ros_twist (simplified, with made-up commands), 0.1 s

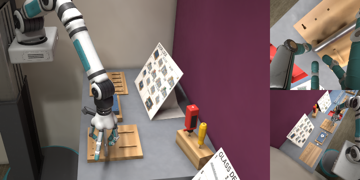R 388 -501 919, 0 0 -100, 100 -2 0, 34, tips 0 -25 146, 112 -36 130, 15 20 146, -15 20 146, -113 -36 129. Base. Camera 360 -1421 1713, 14 85 -51, 99 -15 2

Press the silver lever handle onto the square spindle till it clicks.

twist: {linear: {x: 0.000, y: 0.000, z: 0.000}, angular: {x: 0.00, y: 0.00, z: 0.00}}
gripper: {position: 0.034}
thumb: {thumb_x: 0.000, thumb_y: 0.000, thumb_z: 0.000}
index: {index_x: 0.000, index_y: 0.000, index_z: 0.000}
middle: {middle_x: 0.000, middle_y: 0.000, middle_z: 0.000}
ring: {ring_x: 0.000, ring_y: 0.000, ring_z: 0.000}
little: {little_x: 0.000, little_y: 0.000, little_z: 0.000}
cmd_vel: {linear: {x: 0.000, y: 0.000}, angular: {z: 0.00}}
